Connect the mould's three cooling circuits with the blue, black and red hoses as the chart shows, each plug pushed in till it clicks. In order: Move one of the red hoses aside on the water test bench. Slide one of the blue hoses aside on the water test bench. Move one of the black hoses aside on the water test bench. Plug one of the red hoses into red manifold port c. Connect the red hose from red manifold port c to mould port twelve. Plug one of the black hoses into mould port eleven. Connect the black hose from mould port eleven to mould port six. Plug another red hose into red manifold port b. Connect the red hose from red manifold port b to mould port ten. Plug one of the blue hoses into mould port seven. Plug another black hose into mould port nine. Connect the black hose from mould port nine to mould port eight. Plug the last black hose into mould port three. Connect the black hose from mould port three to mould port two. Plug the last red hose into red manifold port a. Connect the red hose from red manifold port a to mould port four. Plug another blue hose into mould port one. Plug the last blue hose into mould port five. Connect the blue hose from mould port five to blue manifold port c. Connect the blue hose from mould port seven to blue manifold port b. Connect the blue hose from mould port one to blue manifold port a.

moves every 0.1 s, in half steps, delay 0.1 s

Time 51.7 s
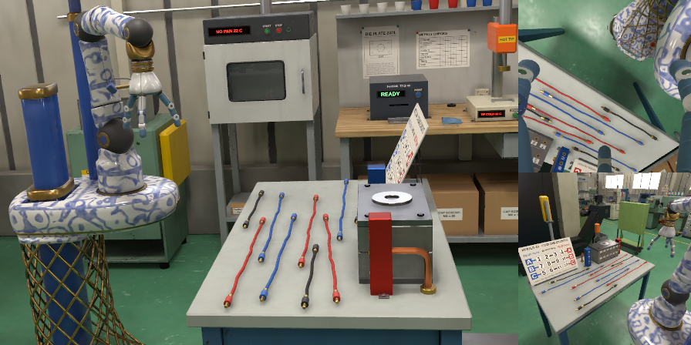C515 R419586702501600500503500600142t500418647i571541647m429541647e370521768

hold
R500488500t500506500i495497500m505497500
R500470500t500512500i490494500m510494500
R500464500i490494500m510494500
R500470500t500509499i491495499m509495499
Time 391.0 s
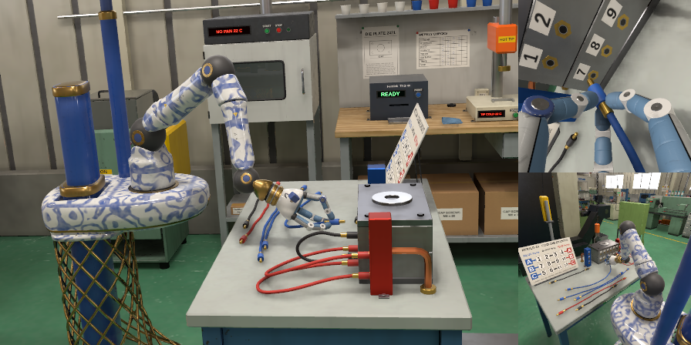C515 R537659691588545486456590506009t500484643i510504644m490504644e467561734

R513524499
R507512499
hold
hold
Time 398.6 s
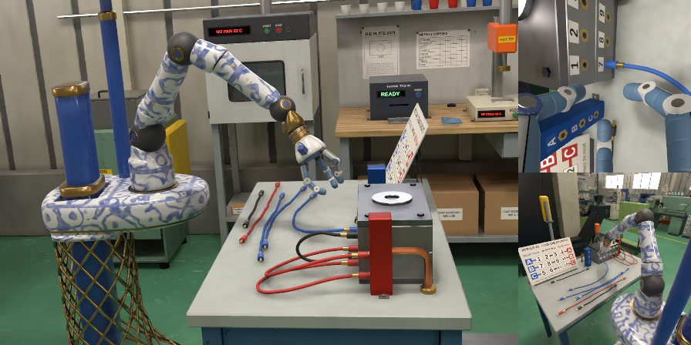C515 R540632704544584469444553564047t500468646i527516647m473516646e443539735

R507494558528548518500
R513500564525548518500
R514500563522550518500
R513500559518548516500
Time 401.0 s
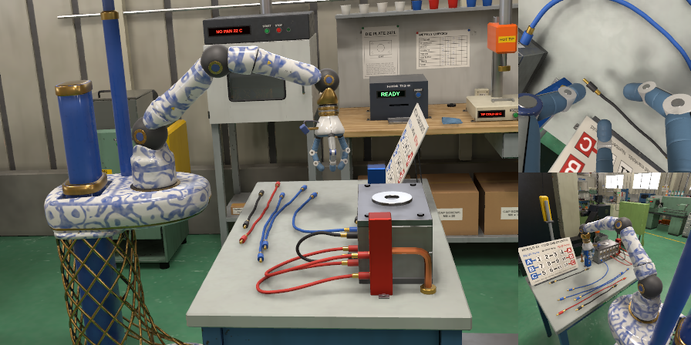C515 R544631739501598482498518598047t500468646i527516647m473516646e464550750

hold
hold
hold
R510516499
R521534497
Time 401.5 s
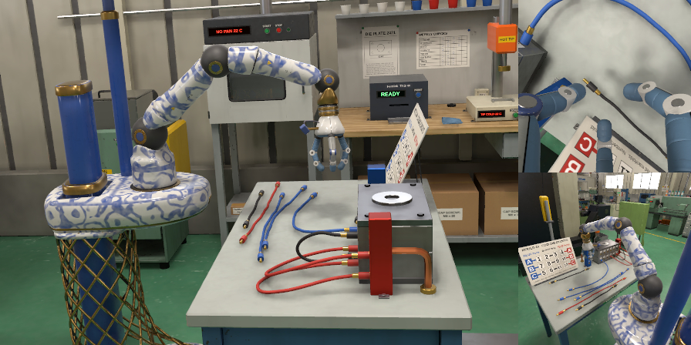C515 R545633739501598482498518598047t500468646i527516647m473516646e465551750

R533552494
R540564493500500500500
R546572493
R548574494
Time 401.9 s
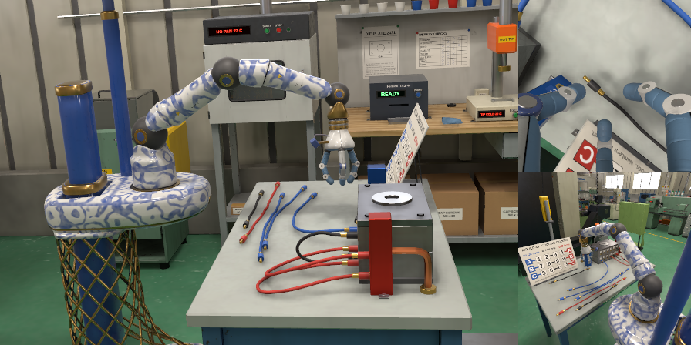C515 R553646738500598482498518598047t500468646i527516647m473516646e474564750

R544568495501500499500
R536556494
R527540497
R519526497
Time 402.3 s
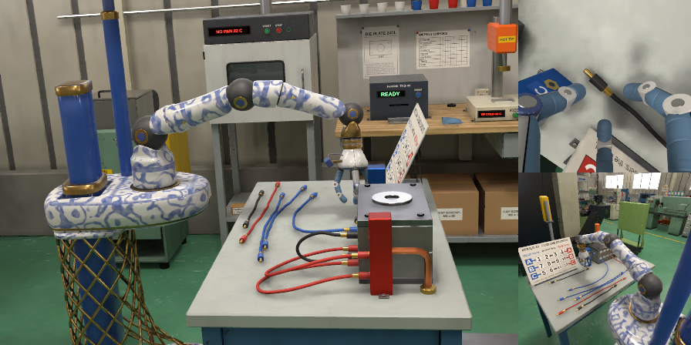C515 R561658737500599483499517599047t500468646i527516647m473516646e482579752

R510512499
R503504500
hold
hold
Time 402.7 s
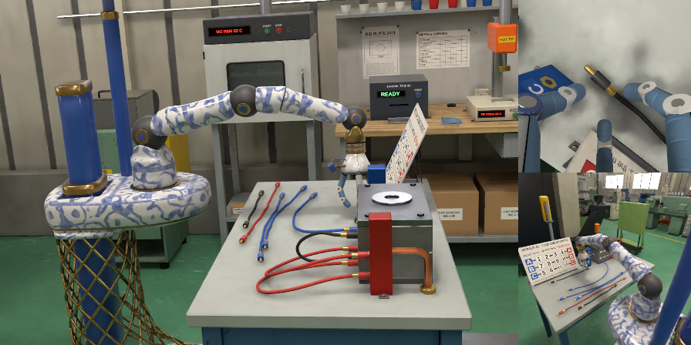C515 R562660737501599483499517598047t500468646i527516647m473516646e483581752

R494510497
R489522494
R489530494
R492530497
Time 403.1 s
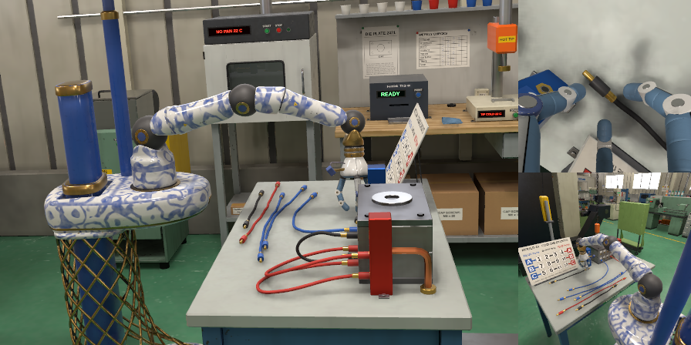C515 R560664736501598483499517598047t500468646i527516647m473516646e482581751

R496524498
R499516499
hold
hold
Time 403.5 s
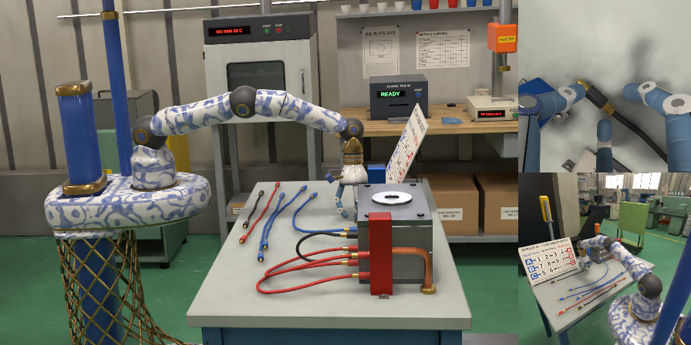C515 R560668735501598483499517598047t500468646i527516647m473516646e482582750

hold
R499500501
hold
R500500500499500501500
hold
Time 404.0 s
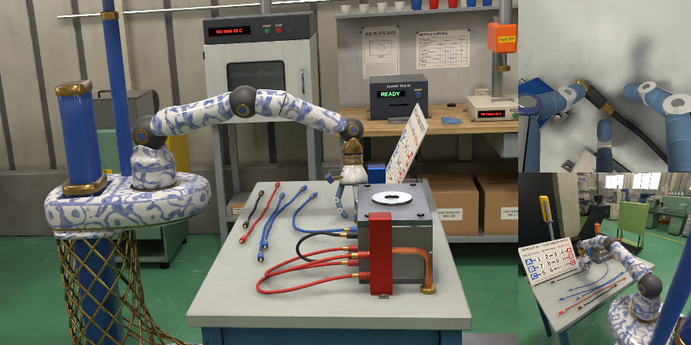C515 R560668735501598483499517598047t500468646i527516647m473516646e482582751

hold
hold
R500504500
R500510500
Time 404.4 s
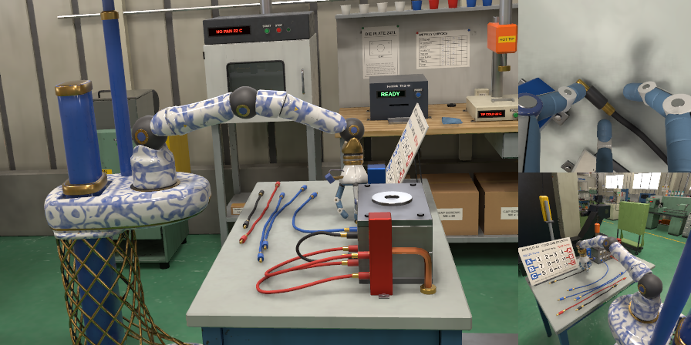C515 R560669735500598482498518598047t500468646i527516647m473516646e483582751

R500512500
R499510501
hold
R499508501
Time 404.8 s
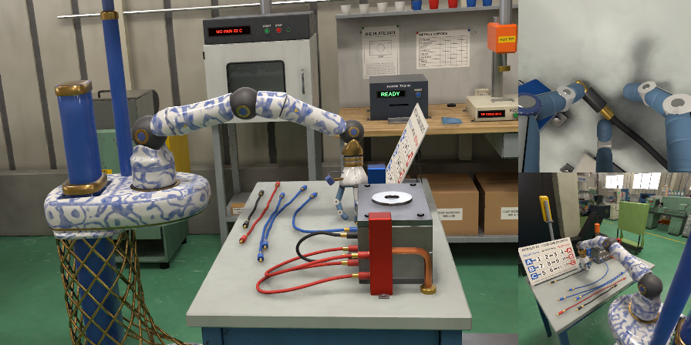C515 R560670735500598482499518598048t500467646i527515646m473515646e483583751

Rm500501500
hold
Ri501501500m500501501
Rt500502501
Rm500502501
Rm499502501
R499510501
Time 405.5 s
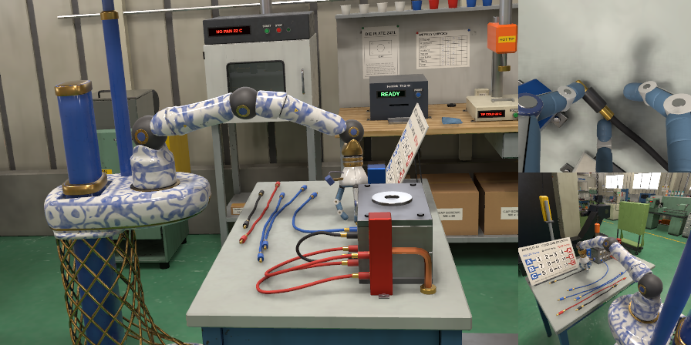C515 R560670735501598482499518598048t500467647i528516646m473515646e483583751

hold
Rt500503499
Rm499502501
hold
Rm499503501
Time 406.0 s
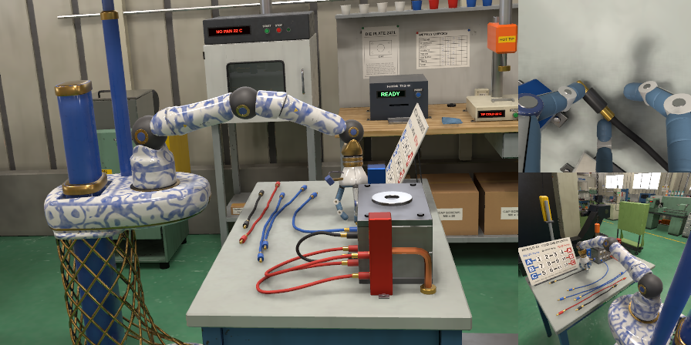C515 R560670735501598482499518598047t500468647i528516646m473515646e483583751

Ri498499501m502500501
R499510501499500501500t500501500i493496500m507497500
R499510501497500503500i490494500m510495500
R500510500496500501500i489494500m511494500
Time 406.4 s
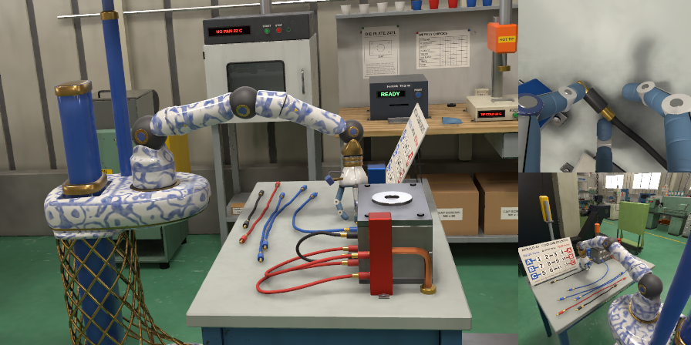C515 R560670735500598481499519598040t500468647i523513647m477512646e483583751

R500508500496500501500t500501500i489494500m510495500
R499506501494500503500i490495500m510495500
R499506501493500501500t500504499i499500499m501500499
R499506501493500501500t500508497i499500497m502499497
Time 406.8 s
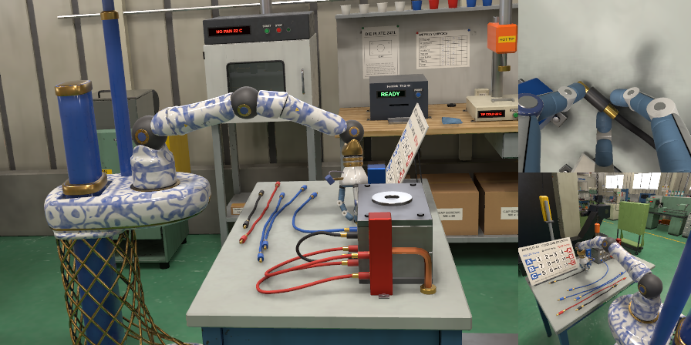C515 R560670736500597476499524597025t500468647i513507647m486507646e483582753

R499506499494500500500t500512496i497498496m504498496
R500504500494500500500t500510497i494497496m505497497
R499502501493500501500m505496498
R500502503490500501500i494496497m505495497
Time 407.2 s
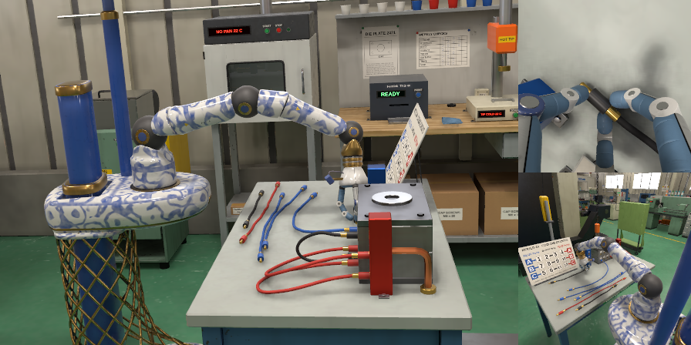C515 R560670736500596472499528596023t500472646i513508644m486508644e484582755

R500500503484500501500
R500500503477500502500
R498498504473500500500
R500498506467500500500
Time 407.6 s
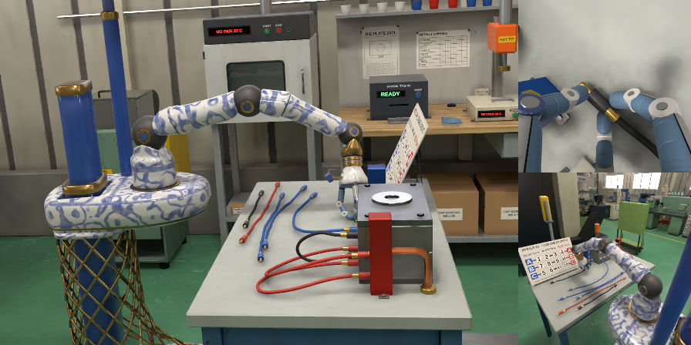C515 R560670736499590457499543590023t500472646i512507644m486508644e485582762

R500498506465500500500
R501498507463500498500
R500498506463500498500
R500500506465500500500
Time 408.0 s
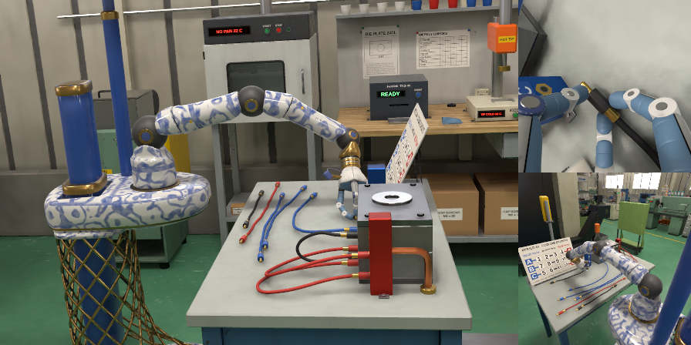C515 R560670737500576435499565576020t500475645i512506644m486506644e487586773

R500500506465500500500t500504499i494496497m507497498
R500500506463500498500i494497498
R500500506463500498500m506499499
R500498506467498500500i494498498m507499498
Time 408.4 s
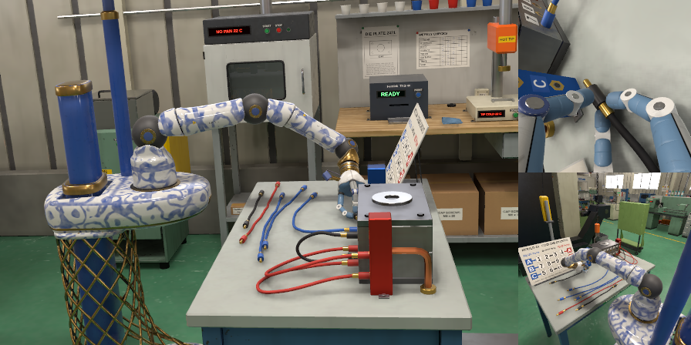C515 R560669737500557418500582557014t500479644i511504644m488504644e488595783

R501496504473498500500t500502500i495499498m507499497
R500498503482500501500
R500498503489500500500
R500498500493500498500
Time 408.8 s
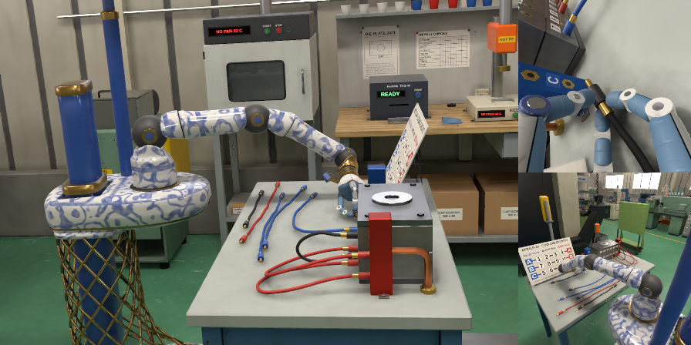C515 R560668738500544410500590544013t500480644i511504644m488504644e488602787

R500500500497500500500
hold
hold
R499496499t500503499i492497496m509497496
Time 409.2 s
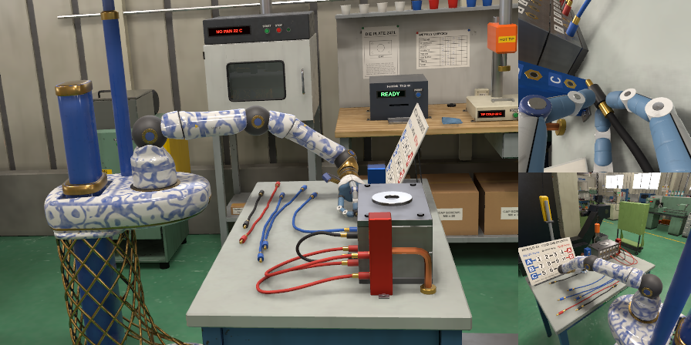C515 R560668738500543410500590543013t500480644i511504644m488504644e488603787

R499494499t500509496i485493491m516493490
R500492500t500512494i481491487m520491487
R500490500
R500486500m520492487
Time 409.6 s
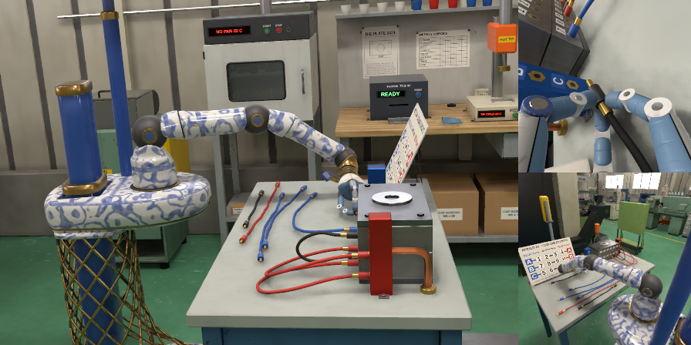C515 R560667738500543410500590543010t500483643i510503643m489503644e488601787

R500482500
R499476501500498500500t500509496
R497468500501496501500i481492488
R492456494503492500500
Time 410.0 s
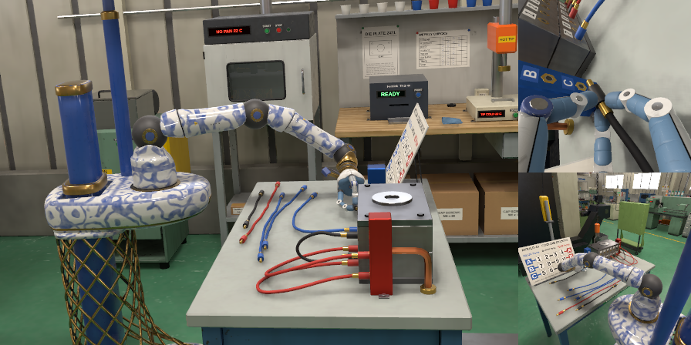C515 R560662738502543410499590543010t500483643i510503643m489503644e488595788

R482448487503490500500
R468438477503488500500m520493487
R459432470504484502500e460380483
R449422462504482502500
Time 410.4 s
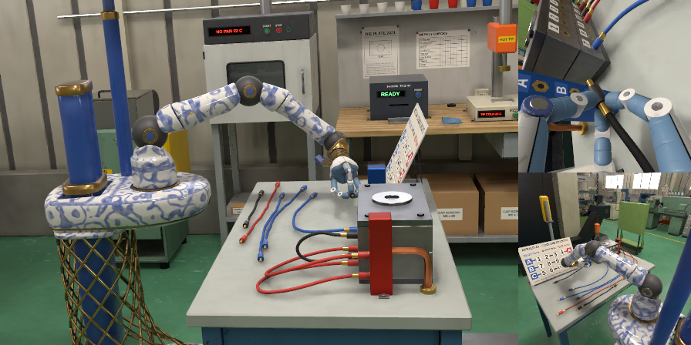C515 R554649733512545412494589545010t500483643i510503643m489503644e482572786

R445418461504482502500
R444416459506482503500i481493487
R442418455506482503500
R440426447506482503500
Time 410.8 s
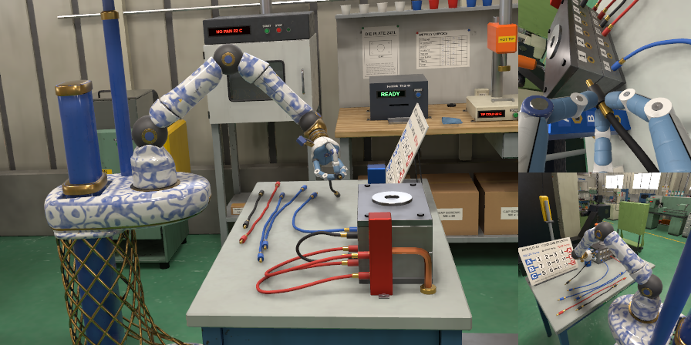C515 R542631724524548416486588546010t500483643i510504643m489503644e466547781

R442436440506482503500t500508496
R441446430506482503500
R441456421506482503500i480493487m521493486
R441460418504482502500
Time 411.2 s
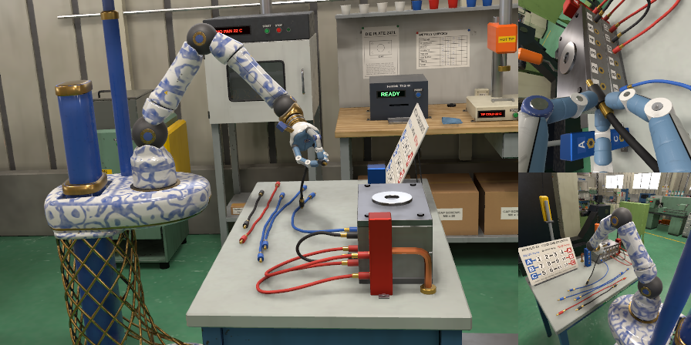C515 R530619709536552422478586547010t500483643i510504643m489503644e448533774

R441460418504482502500
R441462418506480503500
R443464417506480503500
R450472410504480502500
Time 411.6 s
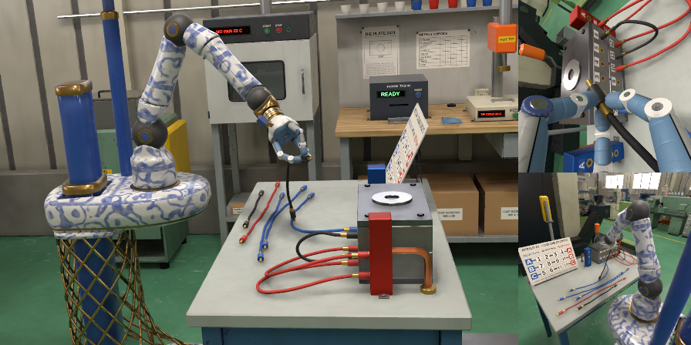C515 R518610691546555430470584545009t500483643i510504643m489504644e433526767

R460482406504480502500
R470494411504482502500
R479502421501484501500
R483506426501486501500
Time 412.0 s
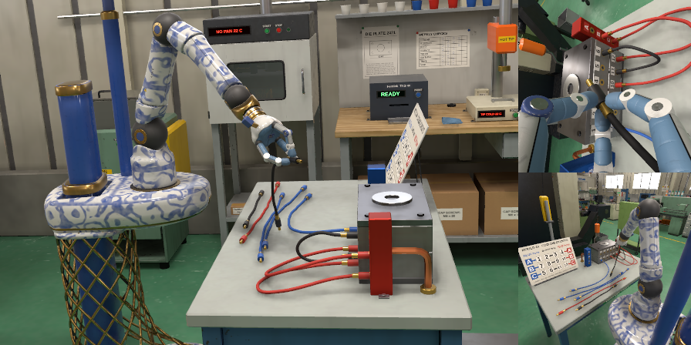C515 R511609672554557438462582542009t500483643i510504643m489504644e429526757

R486504426503486500500m521493486
R488504424503484500500
R488504419501482499500m522494486
R490504406501482499500
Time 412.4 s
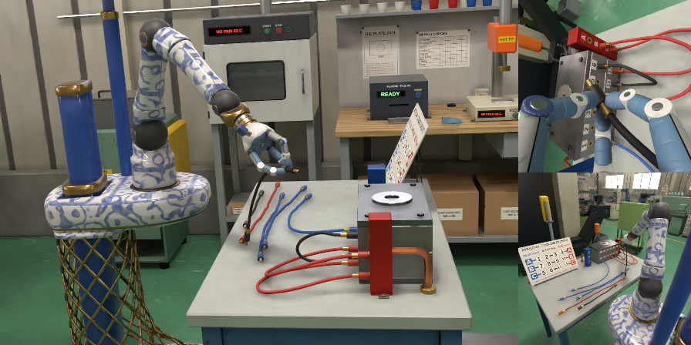C515 R507611656559559445456581539009t500483643i510504643m489504644e420531738

R495502394501480499500t500507497
R507506393501478499500
R521508396500478497500i479493486e504576412
R535512402499478496500e530582423
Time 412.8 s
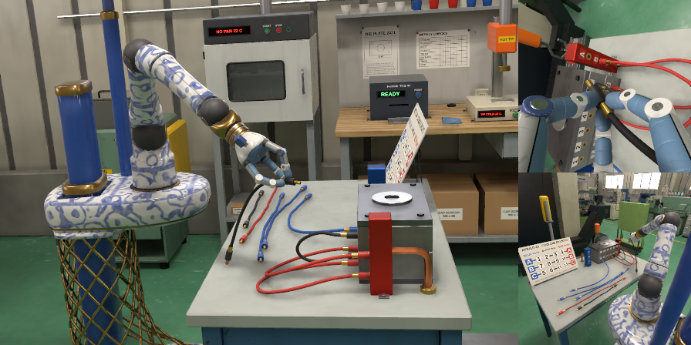C515 R508612633567560456450580532010t500483643i510504643m490504644e415545717

R546514447499476493500e531566445
R543518520496476490500e505526476
R538516577495478488500e479494501
R530516598496482490500e463490501
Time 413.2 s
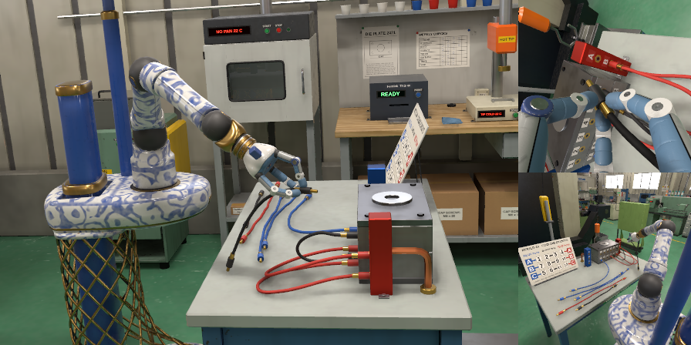C515 R517616634577555467449583522010t500483643i510504643m490504644e417551711

R527518600498484491500e451500494
R527516603498482491500e444514483
R528518602498480489500e445532472
R528526599498480489500
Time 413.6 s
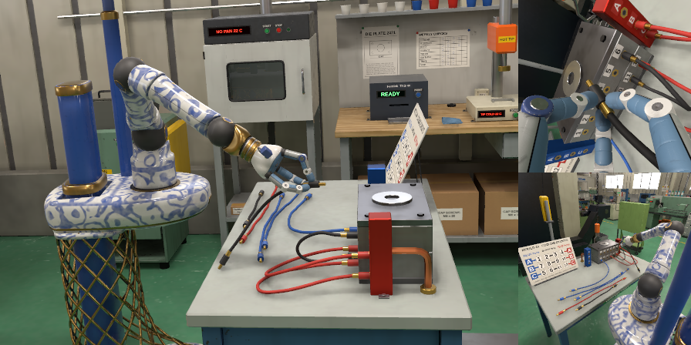C515 R522619657584549476453587513009t500483643i510504643m490504644e406554708

R528544583499482490500
R525570551500482492500
R523594525500484492500
R521604508
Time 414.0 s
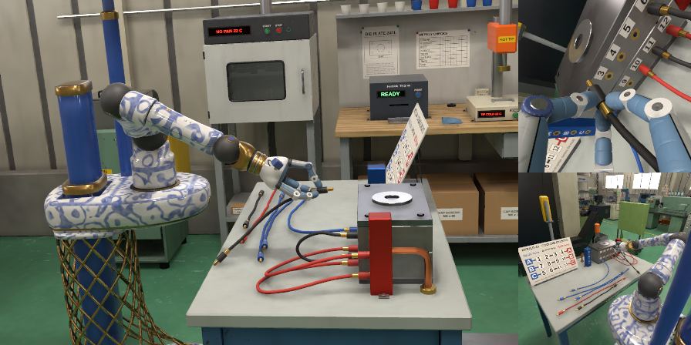C515 R528634669589544486457590506009t500483643i510504643m490504644e400575696

R517600501500496497500
R517594501i478494486
R516584499
R516568499e509578492
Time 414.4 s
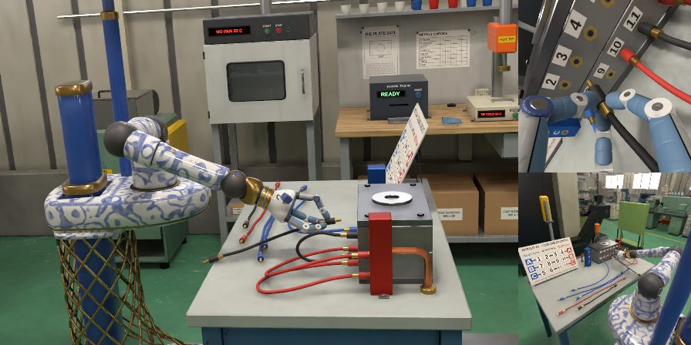C515 R532654669590542488458591505009t500483643i510504643m490504644e402597691

R517552498m522494485
R520536498t500506497
R516524499
hold
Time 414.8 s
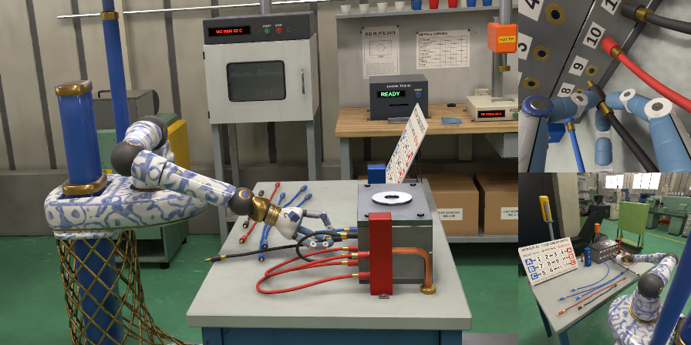C515 R536663669590543488458591505009t500483643i510504643m490504643e405606690

Rm522494486
R500498500
Ri478494485
R503500500
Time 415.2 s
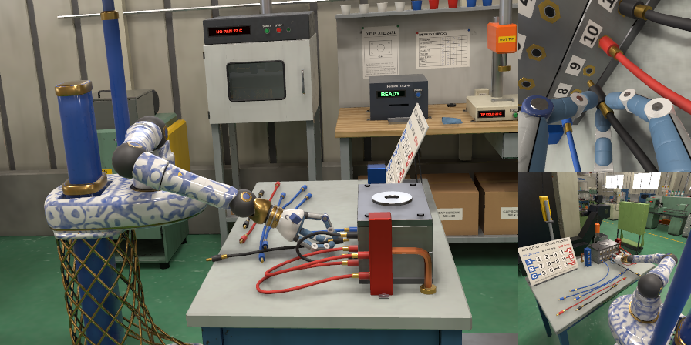C515 R536663668590543487458591506009t500483643i510504643m490504643e405607690

R509500498501500504500
R513500496501500507500
R517500495502500509500
R516498494501500510500
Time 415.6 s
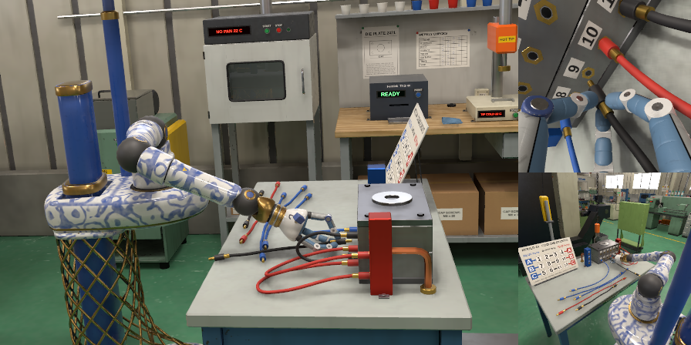C515 R538664668588546488454589506009t500483643i510504643m490504643e411600691

R513498493500500508500t500511495i480490487m521490487
R510496496
R511498498
R513500499t500512495i479490487
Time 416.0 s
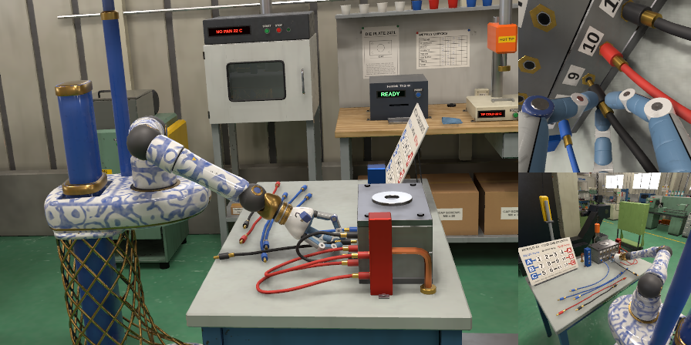C515 R541663667586549488451587506009t500484643i510503644m490503644e417595692

R511500498t500512494
R510498499
R511498500t500513494i478490486m522490486
R513500499m522490485
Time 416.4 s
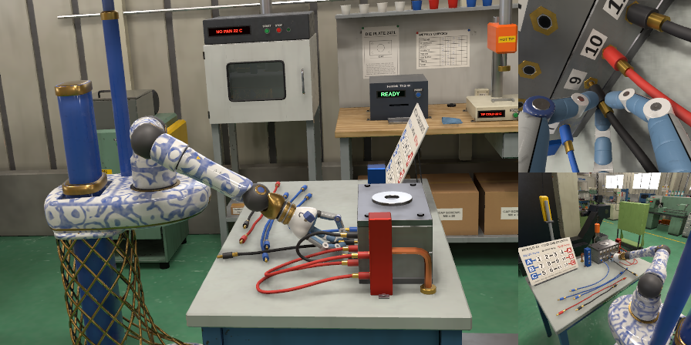C515 R543664667586550488451587506009t500484643i510504644m490504644e419595692

R510500499500500500500t500512494
Rt500512494i478489485m523489485
hold
hold
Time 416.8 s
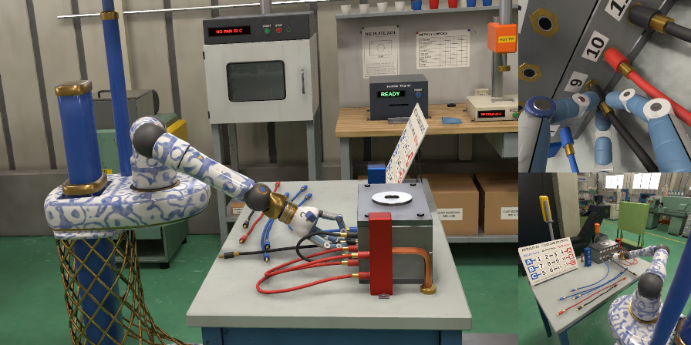C515 R543664666586550488451587506009t500485643i510504644m490504645e420594692

R508500500t500514493i476488483m525488483
R513500499t500515492i475487482m526487482
R516500499i474487481m526487481
R518500499
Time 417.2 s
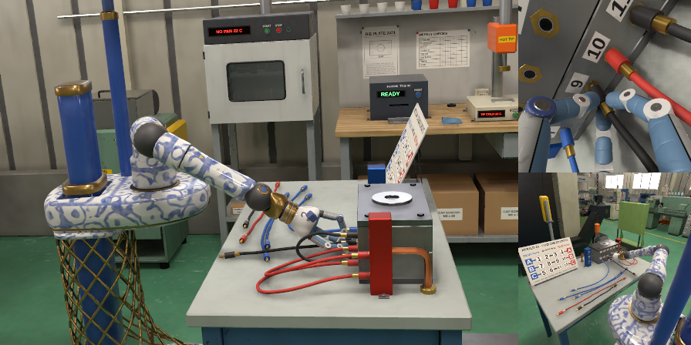C515 R544663666586550488451587507008t500486643i510505644m490505645e421594693

R520500498
R523502498
R527502497500500500500
R530502497
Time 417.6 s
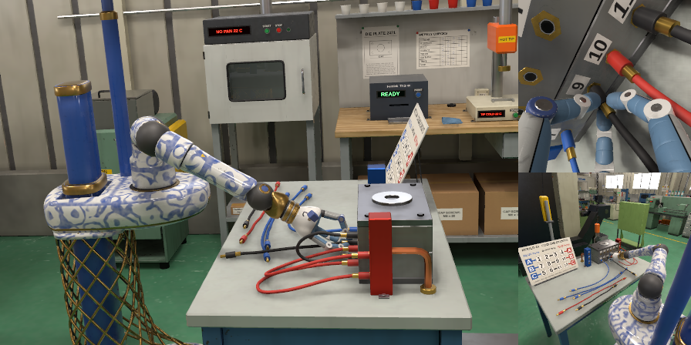C515 R546663666586550488450586507008t500486643i510505644m490505645e424593693

hold
hold
R513502499i475485482
R506502500t500508496i482489488m519489488
